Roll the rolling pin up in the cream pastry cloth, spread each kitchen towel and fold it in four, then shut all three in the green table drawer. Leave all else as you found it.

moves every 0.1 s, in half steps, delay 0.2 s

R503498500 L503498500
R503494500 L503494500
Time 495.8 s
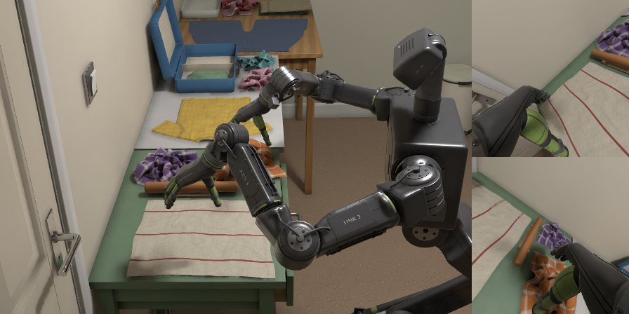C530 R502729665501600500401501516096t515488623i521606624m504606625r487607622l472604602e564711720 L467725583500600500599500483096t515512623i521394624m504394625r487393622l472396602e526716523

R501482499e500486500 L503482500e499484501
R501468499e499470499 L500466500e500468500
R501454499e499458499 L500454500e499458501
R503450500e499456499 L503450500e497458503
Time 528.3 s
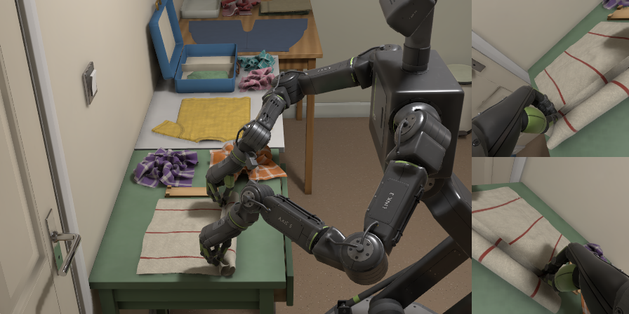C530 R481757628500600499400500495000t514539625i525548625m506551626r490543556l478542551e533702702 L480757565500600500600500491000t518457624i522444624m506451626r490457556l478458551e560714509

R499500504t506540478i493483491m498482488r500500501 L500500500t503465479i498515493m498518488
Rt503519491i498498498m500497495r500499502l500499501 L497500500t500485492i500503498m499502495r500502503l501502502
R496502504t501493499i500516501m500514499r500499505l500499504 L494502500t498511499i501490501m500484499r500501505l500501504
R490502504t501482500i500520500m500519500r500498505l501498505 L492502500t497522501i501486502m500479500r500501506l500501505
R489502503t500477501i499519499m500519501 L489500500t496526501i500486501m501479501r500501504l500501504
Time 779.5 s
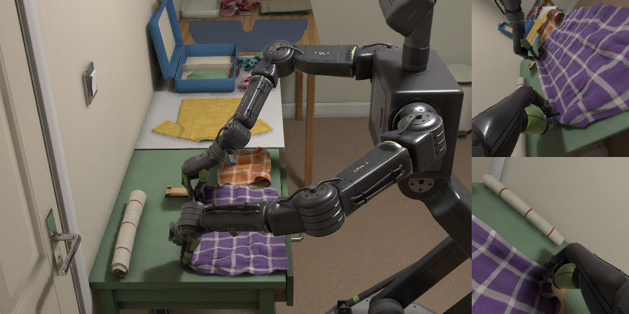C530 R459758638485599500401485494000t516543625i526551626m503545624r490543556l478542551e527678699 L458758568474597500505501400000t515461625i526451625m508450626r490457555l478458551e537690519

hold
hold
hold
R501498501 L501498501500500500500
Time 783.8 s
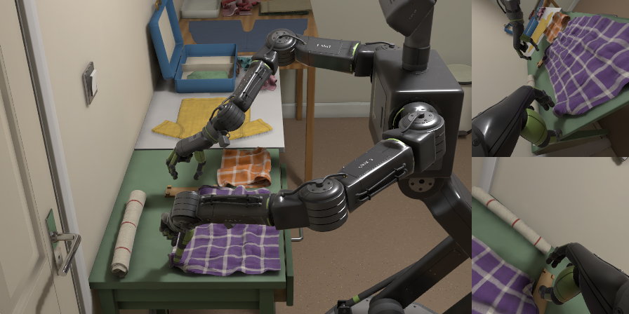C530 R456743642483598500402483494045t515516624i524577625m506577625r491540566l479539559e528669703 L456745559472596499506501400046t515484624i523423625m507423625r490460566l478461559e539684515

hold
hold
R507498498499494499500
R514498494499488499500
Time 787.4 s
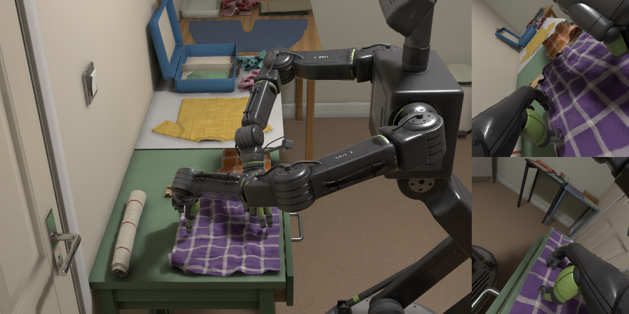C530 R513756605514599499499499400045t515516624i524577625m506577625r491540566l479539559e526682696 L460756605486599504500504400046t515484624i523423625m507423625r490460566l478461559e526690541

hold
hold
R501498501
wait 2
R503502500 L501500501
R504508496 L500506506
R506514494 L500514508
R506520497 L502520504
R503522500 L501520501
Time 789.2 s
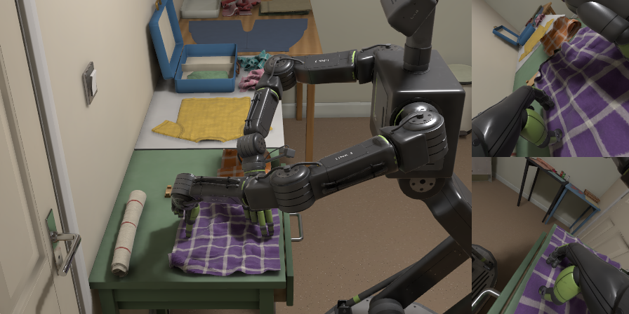C530 R514762604513599499499499400045t515516624i524577625m506576625r491540566l479539559e527687695 L459761606486599503500503400046t515484624i523423625m507423625r490460566l478461559e525693545

Li501500500
R503508503m500502502
Rt500502500 Lt499497500
hold
Rm499503502
L503508500499500499500
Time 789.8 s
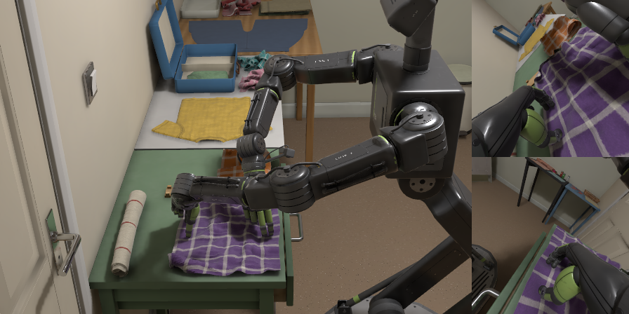C530 R513762604513599498499499400045t515516624i524577625m507576625r491540566l479539559e527687695 L459761606486599503500503400046t515484624i524423625m507423625r490460566l478461559e525693544

L503508500494500500500
Rt500502501m500504502 L503508500494500500500t499497500
Lt501500500i500499500
L503510497t501501500
Rm500504501 Lt501502500
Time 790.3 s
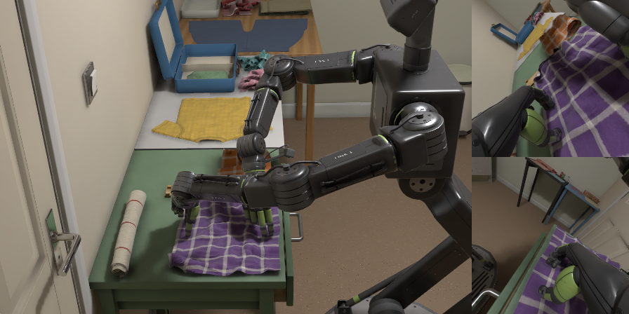C530 R513762604513599498499498400044t515517624i524577625m506576625r491540566l479539559e527687695 L459761606486599501501501400043t514482624i524424625m507423625r490460566l478461559e525693545

Li499498501
Rt499500499
Rm499504501
Li500498501
Rm499505502
Rm500505502
L501510499500500500500i500497500
Rt500499500
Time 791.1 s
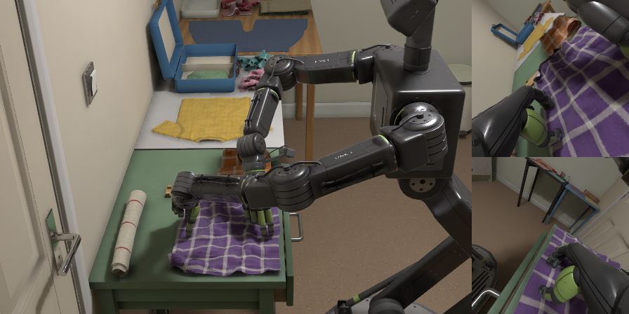C530 R514762604513599498499498400044t515517624i524577625m506576625r491540566l479539559e527687695 L460761606486599502501502400045t515483624i523424625m507423625r490460566l478461559e525693545

hold
hold
Rm500506502 L503508497
Lt499500500i501498501
hold
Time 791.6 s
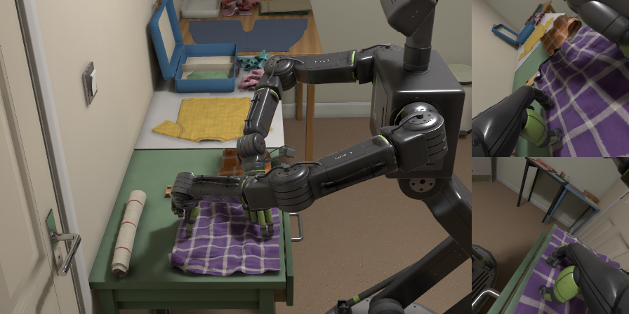C530 R513762604513599498499498400044t515517624i524577625m506576625r491540566l479539559e527687695 L459761606486599502501502400045t515483624i523423625m507423625r490460566l478461559e525693545

hold
Rt500505500i500496500m500497501 Lt500496500i500505500m500505500
Rm500496500
Ri500496500m500496500 Lt500496500i500506500m500505500
Rt500504500i500496500m500495500 Lt500496500m500505500
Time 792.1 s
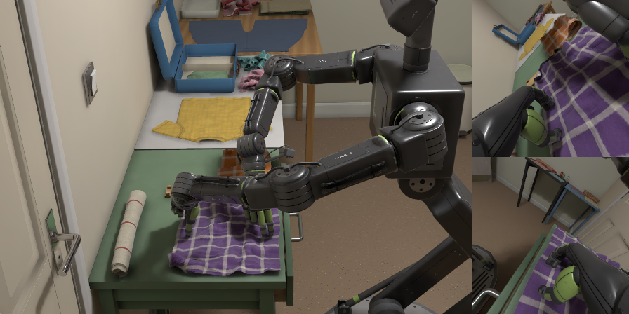C530 R513762604513599498499498400042t515518624i524574625m506575625r491540566l479539559e527687695 L459761606486599503501503400041t515481624i524424626m507425625r490460566l478461559e525693545

Ri500496500 Li500506499m500505500
Rt499504500i500496500m500496500 Lt500497500i500507499m500505500
Rt499504500i500496500m500496501 Lt500496500i500506500m500505500
Rt499505500i500496500 Lm500505500
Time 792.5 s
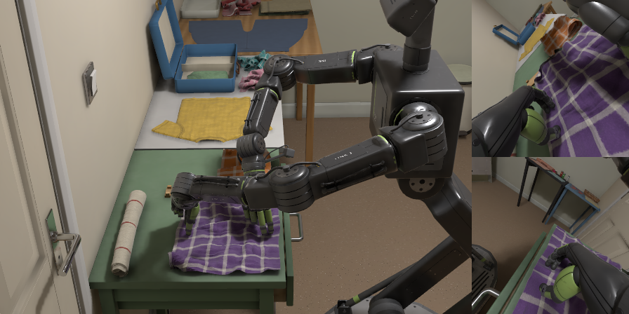C530 R513762604513599499499499400034t516520624i524569625m507571625r491540566l479539559e527687695 L459761606486599503501503400032t515477624i524428625m507432625r490460566l478461559e525693545

Ri500496501m500496501 Lt500496500i500505500m500505500
Rt500505500i500496501m500496501 Lt500496500i500506500m500505500
Rt500505500i500495500m500496500 Lt500496500i500506500m500505500
Rt500506500i500493500m500496501 Lt500496500i500506500m500505500
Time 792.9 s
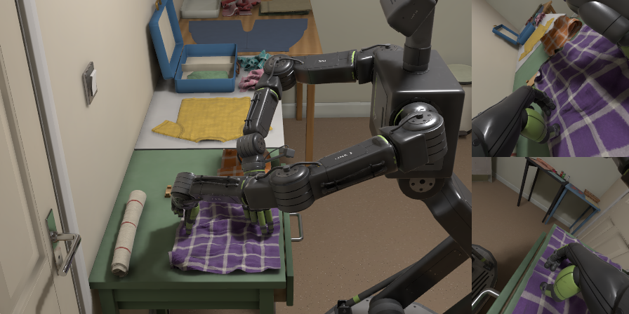C530 R513762604513599499499499400027t515524625i524564626m507566625r491540566l479539559e527687695 L459761606486599503501503400024t515473624i524431626m507438625r490460566l478461559e525693545

Rt499506500i500493500m500496501 Lt500496500i500507500m500505500
Rt499506500i500493500m500496501 Lt500495500i500507500m500505500
Rt499506499i500493499m500495500 Lt500495500i500502500m500506500
Rt500507499i499493499m500495500 Lt500495500i500500499m500506500
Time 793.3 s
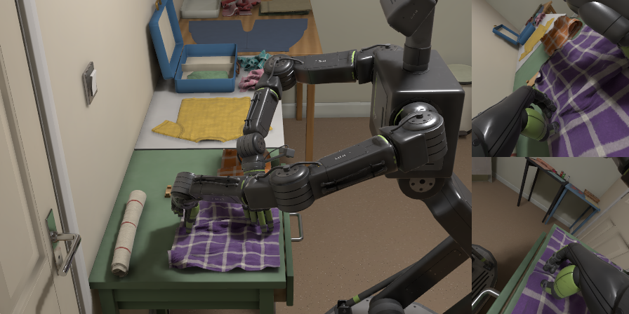C530 R513762604513599499499499400015t516529625i524557626m507560625r491540566l479539559e527687695 L459760606486599503501503400014t515469625i524437626m507443626r490460566l478461559e525693545

Ri499494499m500496501 Lt500495500m500506500
Rt500505500i500495499m500496501 Lt500494500m500506499
Rt500505500m500501500 Lt500494499m500502499
Rt500506500 Lt500494499
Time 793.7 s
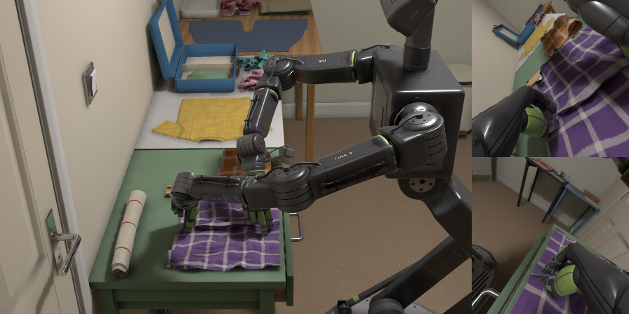C530 R513762603513599498499499400004t515534624i524550626m507555625r491540566l479539559e527687695 L459761606486599502501503400006t515465625i524438625m507449626r490460566l478461559e525693545

Rt500506498i498496498m499497499 L504510498t500489496i499504499m499508496r500500499
Rt501513495i496492497m499492498r499501498l500501499 Lt501481493i498509498m498512495r500500497l501499497
Rt502521492i495488495m499488496r500500497l501500497 Lt502475489i498511496m497515492
Rt503523491i495487494m499489495r500500497l501501497 Lr500500497
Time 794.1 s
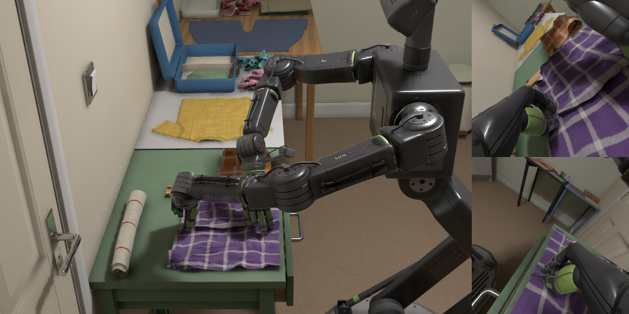C530 R513762604514599499499499400001t515536624i525549625m506554625r490540566l479539559e527687695 L459761606486599502501502400003t516462625i524439625m507449626r490460566l478461559e525693545

R502502504r500500497 L504502498r500500497l500500498
R502490504i497486494r500500497l501501498 L506490500i499506498r500500497l500500498
R501472501r500500497l500500498 L506474500t501479491r500500497l500499498
R503454500r500500497l500500498 L503456500t501486494i499505499m498507496r500500497l501499498
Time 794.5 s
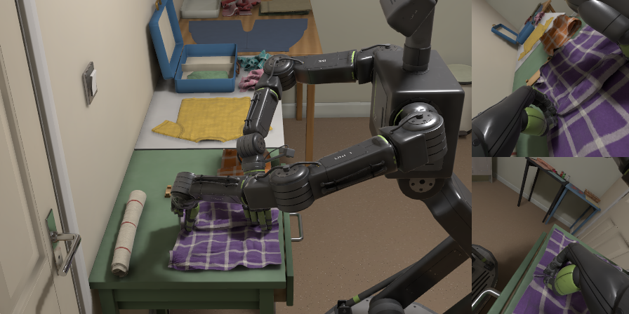C530 R514762604514599499499499400000t512536624i519550626m506551624r490540562l479540556e527687695 L459761606486599502501502400000t517459624i523443624m508451626r490460562l479460555e525693545

R504450501r500501497l500500498 L503448500t500493498i500502500m498504498l500499498
R503456500l500501498 L504454501t499495498i500501499r500499497l500499498
R503470500l500501498e499484499 L503470500i500502499l500499498
R501486501r499501499e499488499 L503486500
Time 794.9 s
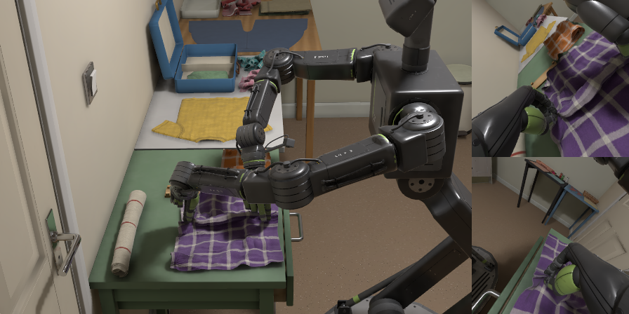C530 R514753604514599499499499400000t511536624i518550625m505551624r490541558l479540553e526682697 L459752606486599502501502400000t518455623i523442625m506455624r490460558l479459553e525689542

Rr499501499l500501499 Lr499499499l500500499
hold
Rr500501499 Lr500498499
R503498500
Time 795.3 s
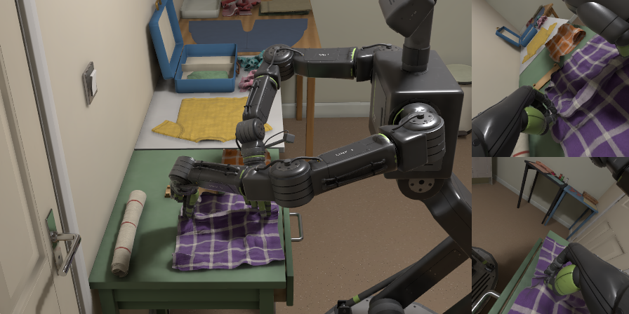C530 R513751604514599499499499400000t511536624i518550625m505551624r490542557l478542551e526679697 L460750606486599501501502400000t517454622i523442624m505456624r490458556l478458551e525687541

Rr500501499
Lt499494498i499502499m500504498
R503500500 Lt499491497i499504499m500505497
Lt499489496i499505499m500502497
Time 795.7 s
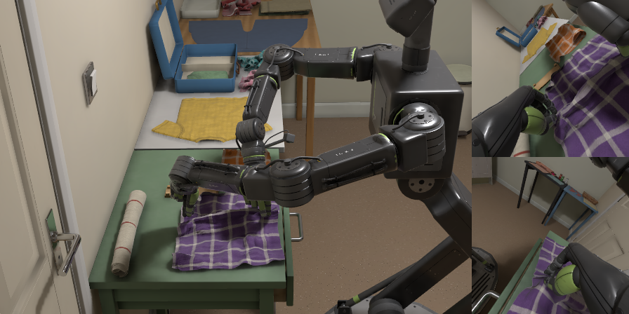C530 R513751604514599499499499400000t511536624i518550625m505551624r490543556l478542551e526679697 L460749606486599502501502400000t517454622i523443624m505456624r490457556l478458551e525687541

R503498500 Lt500488494i499506498m499503496
Lt500486493i499507497
Lt500486493m500505497
R501490501 L501490501t499494498i499504499m501500500r499499498l500499499
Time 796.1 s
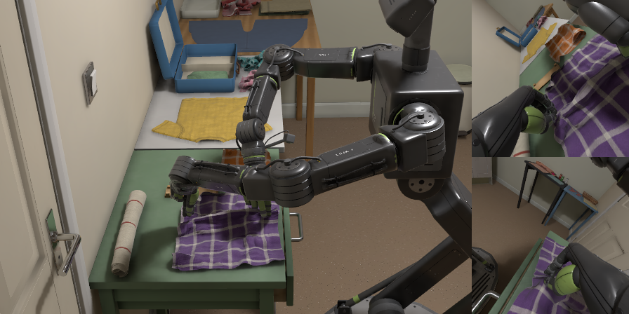C530 R514751604514599499499499400000t511536624i518550625m505551624r490543556l478542551e526679697 L460750606486599502501502400000t517451621i523443624m505456622r490457556l478458551e525687541

R501482501 L501480501t498504501i500499500m501496502l500499498
R503468500 L503466500t497506502i500498501m500495503r500500501l501500500e500482497
R503456500500498500500 L504456498t497505501m500496502r500501503l501501503e500474494
R501442496 L501440496t498504501r500502504l501502504e501466493
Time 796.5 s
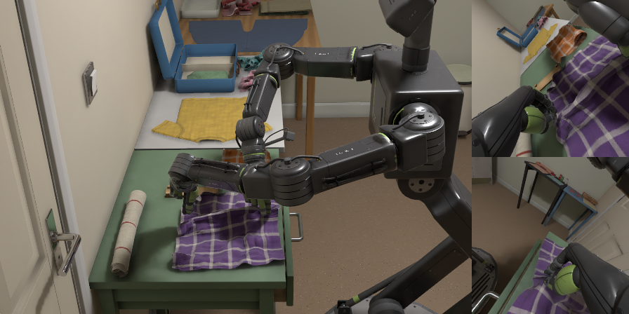C530 R513748604514599499499499400000t511536624i518550625m505551624r490543556l478542551e526678697 L459747606486599502501502400000t518452622i523441625m506455622r490456554l478457549e525686541

R501432490 L501432490500498500500r500502503e498466490
R501426479 L500426480t498504501r500501502l500501502e505464483
R502428472 L501428467i500501500r500500502e507470481
R498426459500498500500e498478484 L496424458r500500501e507466481
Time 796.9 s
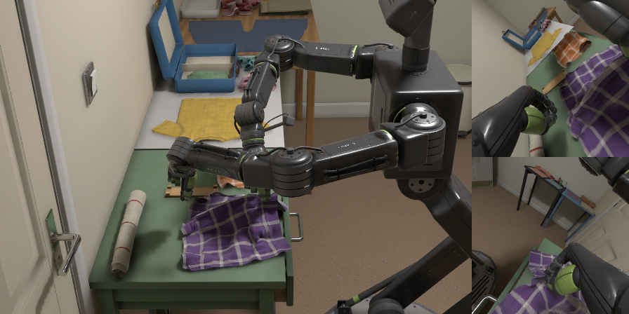C530 R513736602514599499500499400000t511536624i518550625m505551624r490543556l478542551e526672697 L459735604486599501502502400000t518453622i523440625m506455623r490458559l478459553e525679538

R499438452e493476455 L497438451l501500501e507474481
R497440445e494466445 L496440446t497505502i500505500m500495503r500501506l501501505e511476480
R496444441e496472441 L496444441e509480481
R497452436e496482438 L496450435i500506500l500501504e508484486
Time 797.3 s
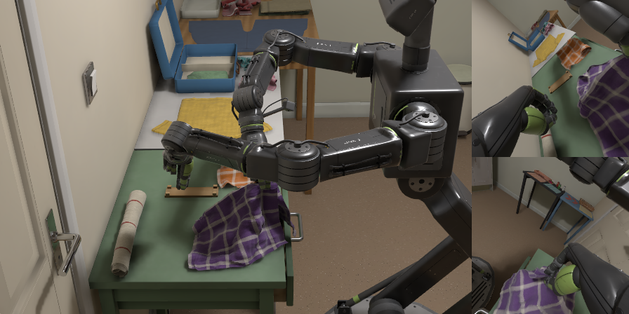C530 R512721593514599500501499400000t511536624i518550625m505551624r490543556l478542551e525665690 L458720594486599501502502400000t518454622i523441626m506455623r490459560l479460555e527672533

R494460434e498488432 L496460432t498505501e508486486
R496470432e501496429 L497472431t498501500i499503499m500500499r500500499l500500499e505492486
R494478434e501510429 L497478434t499496498i499503498m500503498r500500497l501499498e504496490
R496486444e501520438 L497486442t501486495i499506497m499507497l501500497e503498494
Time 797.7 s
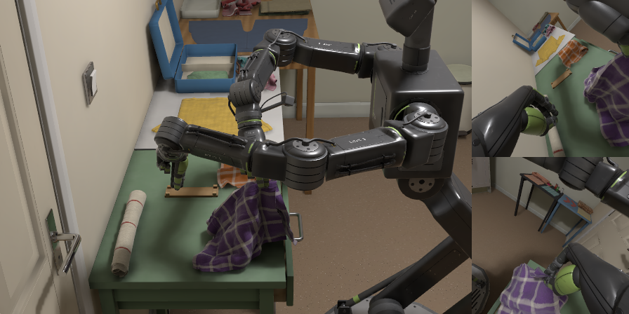C530 R511712578514599500501500400000t511536624i518550625m505551624r490543556l478542551e524660676 L457710579486599502502502400000t516459624i524447626m506450625r490459566l478461560e530668528

R498492456 L496492455t501486494i499506497m499507497r500500497l501500497e500496500
R498494470 L498494470t500496498i499502499m500502499r500500497e501500501
R500494483 L501492482t499502500i500499500m501499500r500500497l501499498
R503496491 L503496491r500500497l500499498
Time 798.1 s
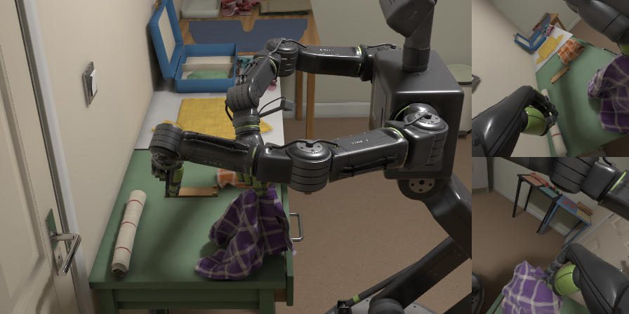C530 R510709566514599500501500400000t511536624i518550625m505551624r490543556l478542551e525662663 L455708567486599502502502400000t516455622i524448625m504453624r490459562l479461556e531667526

Li500501500r500499498
R503498503 Lr500499500
Ll500500501
hold
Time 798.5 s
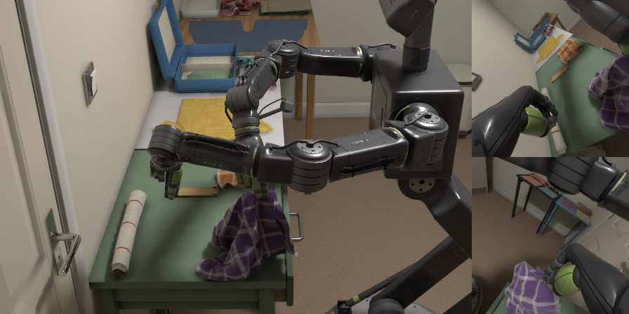C530 R510709564514599500501500400000t511536624i518550625m505551624r490543556l478542551e526662660 L455708565486599502501502400000t516458623i524447625m506452624r490459559l479460554e531667525

hold
Lt499499500
hold
hold
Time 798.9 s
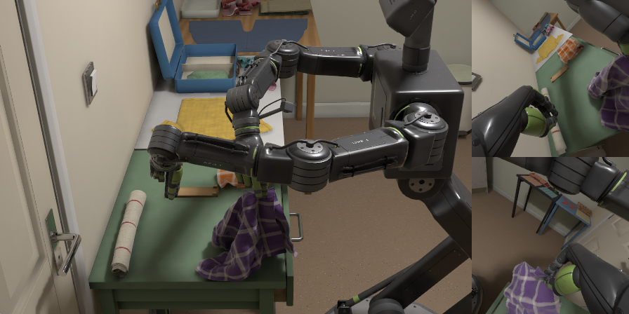C530 R510709564514599500501500400000t511536624i518550625m505551624r490543556l478542551e525662660 L455708565486599501502502400000t516458623i524447625m506452624r490459560l478460555e531667525

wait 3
R502490504
R500482508 Lt499505501i500496500m501494501r500500501l500500501
R500470514500498503500 Lt498518502i501485501m501480502r500500502l500500502
R502460518499496504500 Lt498528502i500479501m501470502l500500503
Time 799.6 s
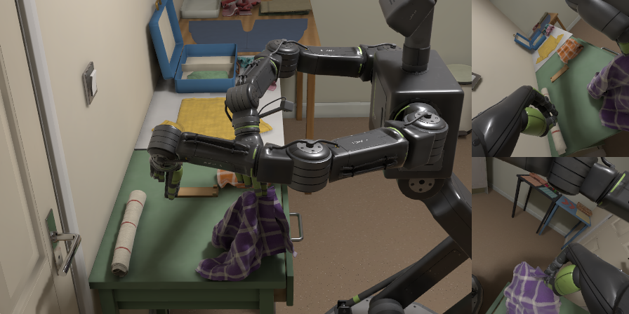C530 R509708564514599500501500400000t511536624i518550625m505551624r490543556l478542551e525662660 L455708565486599501502502400000t516458623i524447625m506451624r490459560l478460555e531667525

R501448525499492507500 Lt499524500i500477500m500478500r500500502l500500502
R499442533499490507500 Lt501514499m500486499r500500502l500500502
R497434541497488509500
R497432550497486511500e505468535 L503496503r500500502
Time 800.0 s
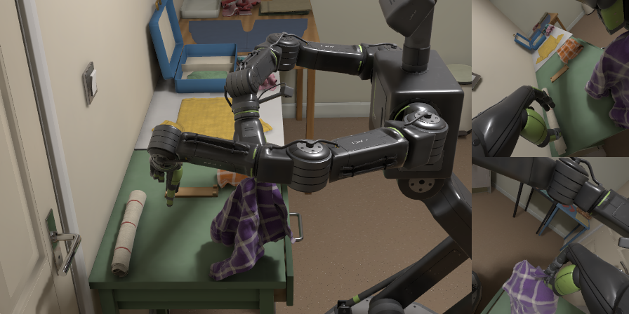C530 R509699568510600500505499400000t511536624i518550625m505551624r490543556l478542551e526658663 L455708565486599501502502400047t514485625i524423626m507423626r490459563l478460558e531667525

R497436558496482516500 Li500499500l501501501
R497440564495478517500 Lr500501501
R496448571495476517500 L503498503501498499500r500501501
R496456576495474517500 L504500504501496496500
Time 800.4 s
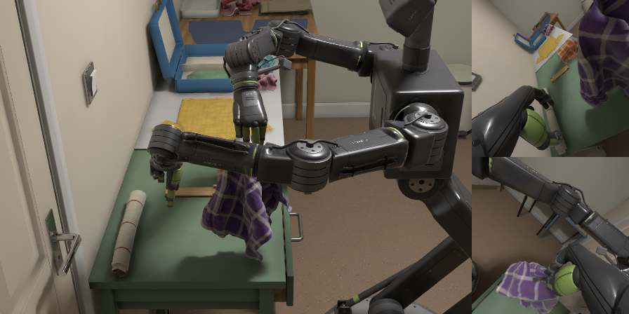C530 R507685579500600497517497402000t511536624i518550625m505551624r490543556l478542551e526652672 L455707565486599501502502400055t515488624i524419625m507418625r490459565l479461559e531667525

R496462579493472519500e506500561 L506502506504494493500
R498466581493472519500e509500561 L507500504504492490500
R496468579493472519500e510508559 L509500505505490486500
R496472576495474517500e508510549 L510502510508486483500
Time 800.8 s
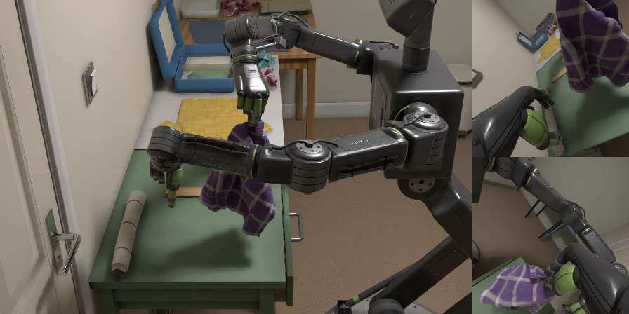C530 R505676595487599491537496407000t511536624i518550625m505551624r490543556l478542551e527651685 L456708566490599503505504400055t515488624i524418625m507418625r490460566l479461559e531667526

R496474568495476514500e511510546 L512504511509484479500
R497478558495480514500e509506537 L510504510511482477500
R500482547497484511500 L512504511512480476500
R501484537497486509500 L513504510511478474500
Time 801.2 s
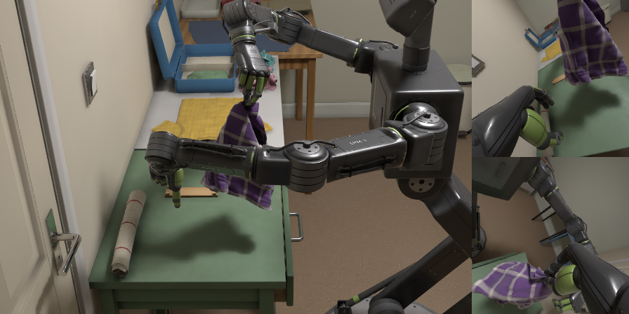C530 R503670611478596483554497416000t511536624i518550625m505551624r490543556l478542551e530652697 L458709568504600509517508402055t515488624i524418625m507418625r490460566l479461559e530668527

R501488525497490506500 L513504510511480474500
R502492518499494504500 L513506510511480474500
R502496510 L514506511512478473500
L514506511512478473500
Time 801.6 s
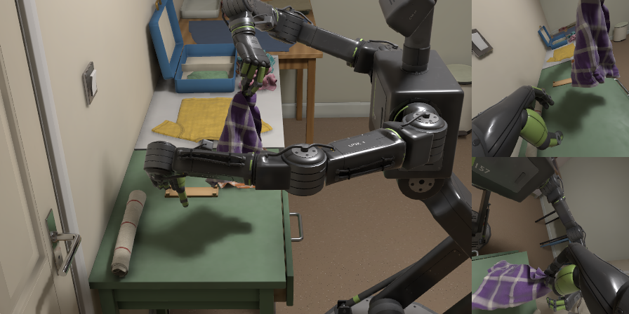C530 R503667617474594478562499422000t511536624i518550625m505551624r490543556l478542551e531653703 L460710570521596519534512407055t515488624i524418625m507418625r490460566l479461559e530671528

L514506511514480474500
L513506510512480476500
L513508510511478474500
L514506511511478474500
